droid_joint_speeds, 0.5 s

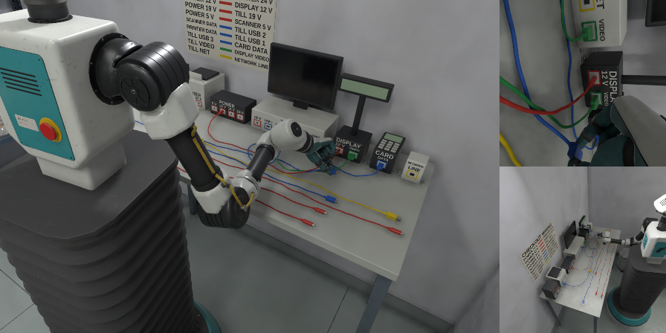R joints 5 19 92 -23 -59 -3, 467 -471 50, -2 -69 -72, 100 -3 0, 5, tips 15 33 124, 16 60 126, 7 44 63, -10 41 56, -22 41 51. Torso joints 433. Base. Camera -455 -552 695, 75 29 -59, 38 -92 3

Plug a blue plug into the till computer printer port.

[-0.04, -0.16, 0.30, 0.42, 0.15, -0.78, 1.00, 0.002, 0.008, -0.003, 0.002, -0.006, -0.001, 0.000, 0.000, 0.000, 0.000, 0.003, 0.001, 0.000, 0.000, 0.000, 0.000, 0.000, 0.000, 0.000]
